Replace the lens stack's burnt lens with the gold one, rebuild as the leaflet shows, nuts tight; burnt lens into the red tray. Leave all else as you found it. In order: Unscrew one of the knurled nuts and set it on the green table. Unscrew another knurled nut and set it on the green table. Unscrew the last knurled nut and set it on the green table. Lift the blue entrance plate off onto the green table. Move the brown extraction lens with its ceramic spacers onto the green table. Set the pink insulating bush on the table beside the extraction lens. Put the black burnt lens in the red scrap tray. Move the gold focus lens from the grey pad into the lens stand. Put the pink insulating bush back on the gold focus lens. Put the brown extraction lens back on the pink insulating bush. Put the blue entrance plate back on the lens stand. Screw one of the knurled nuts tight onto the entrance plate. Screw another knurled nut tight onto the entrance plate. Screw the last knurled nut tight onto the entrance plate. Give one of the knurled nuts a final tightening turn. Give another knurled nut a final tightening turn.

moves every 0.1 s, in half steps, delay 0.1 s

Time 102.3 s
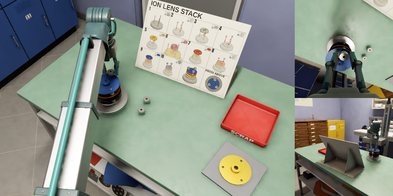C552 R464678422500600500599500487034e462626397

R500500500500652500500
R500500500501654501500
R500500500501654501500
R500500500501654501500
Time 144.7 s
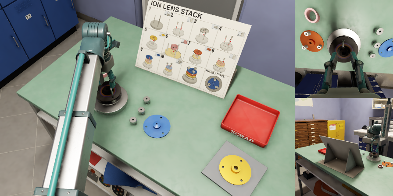C552 R460687414500600500590500457038e459633389

R500536500
R500522500
hold
hold
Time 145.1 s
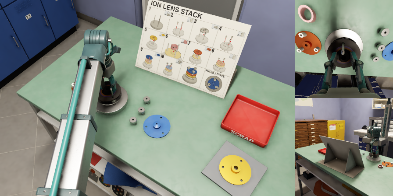C552 R460692414500600500590500457038e459639389

R500500500500500500462
hold
hold
hold
hold
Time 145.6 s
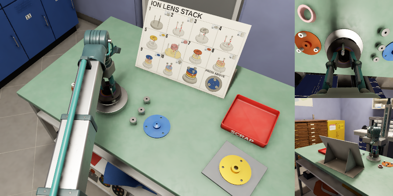C552 R460692414500600500590500457030e459639389

hold
hold
hold
R500486500
R500470500
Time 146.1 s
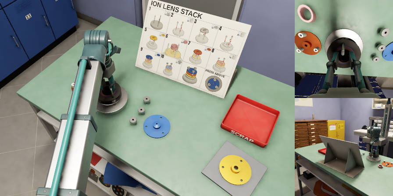C552 R460692414500600500590500457029e459639389

R500452500
R500444500
R500440500
R500440500
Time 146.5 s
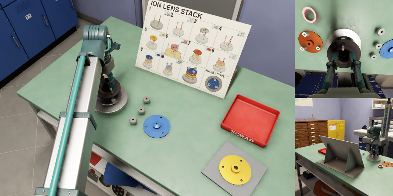C552 R460687414500600500590500457029e459634389

R499438499
R503442497
R518448496
R540458492500502500500
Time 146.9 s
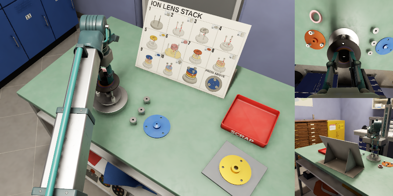C552 R460677414500600500590500457029e459626389

R574470486
R603482479500504500500
R623490474
R634498471500504500500
